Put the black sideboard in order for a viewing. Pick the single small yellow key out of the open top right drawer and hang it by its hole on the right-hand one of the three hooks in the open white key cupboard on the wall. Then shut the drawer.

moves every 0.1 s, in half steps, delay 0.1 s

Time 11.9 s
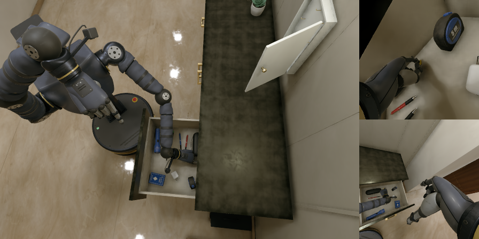C569 R441634310500600500565500424072t515488623i515606624m506543574r490540566l478539560e359631323 L493823299514598511403511524000t533421595i529390621m505460564r490463559l478462555e461749374

L462504513501528502500
L462504513501530502500
L463504510502530503500
L464506512502528503500i501503501
L464506512501528502500
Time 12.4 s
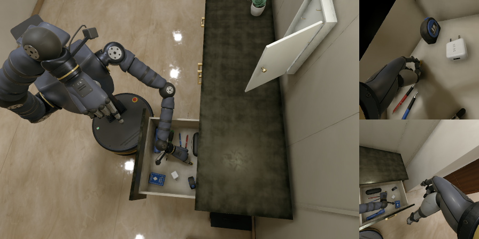C569 R441634310500600500565500424072t515488623i515606624m506543574r490540566l478539560e359631323 L483823302516598507413511548000t533421595i529391622m505460564r490463559l478462555e466750385

L470506510501524502500
L478504507502518503500
L486504505502512503500
hold
hold
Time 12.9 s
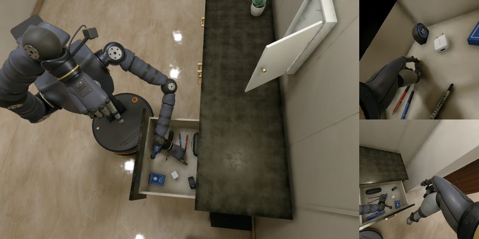C569 R441634310500600500565500424072t515488623i515606624m506543574r490540566l478539560e359631323 L478823303517598504422511561000t533421595i529390621m505460564r490463559l478462555e468749390

hold
L498498501
L498486501501502502500
L500460500
L502436499i499499500
L500428500i499497499e524468505
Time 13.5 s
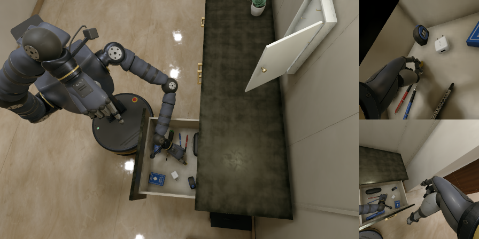C569 R441634310500600500565500424072t515488623i515606624m506543574r490540566l478539560e359631323 L478819303516599504422510562000t533421595i530394623m505460564r490463559l478462555e470748392

L500434500e521468502
L500460500i500498499
hold
hold
hold
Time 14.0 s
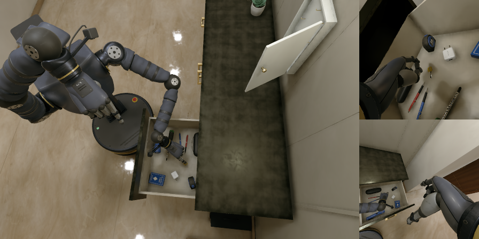C569 R441634310500600500565500424072t515488623i515606624m506543574r490540566l478539560e359631323 L478806303516599505422510562000t533421595i529390621m505460564r490463559l478462555e474742393

Lt500502502i499500500
Lt499516516i496501501m500500501r500500501
Lt494542529i491502502m500499505l500500501
Lt489567527i490504502m501499506r500499505l501500502
Lt487563514i492504502m501497507l501499504
Lt488547500i495503501r500498504l501499504
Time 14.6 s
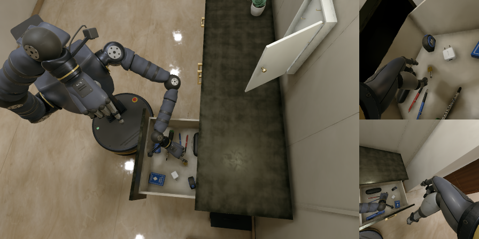C569 R441634310500600500565500424072t515488623i515606624m506543574r490540566l478539560e359631323 L478806303516599505422510562034t525475627i519393623m506459570r490462562l478462556e474742393

Lt493526496i498501500m500498504r500499501l500500501
Lt496514497r500499501l500499501
Lm500500501r500499501
hold
L502498499500498500500t500490501i500506500r500499501
